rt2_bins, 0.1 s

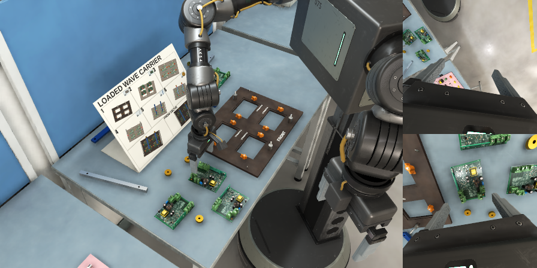R 477 -10 88, 0 0 -100, 71 70 0, 98. L 372 510 485, 0 0 -100, 0 100 0, 110. Base. Camera 684 755 1049, -18 -66 -73, -96 27 -1

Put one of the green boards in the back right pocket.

0 128 128 128 128 128 128 28 128 128 128 128 128 128 0 128 128 128
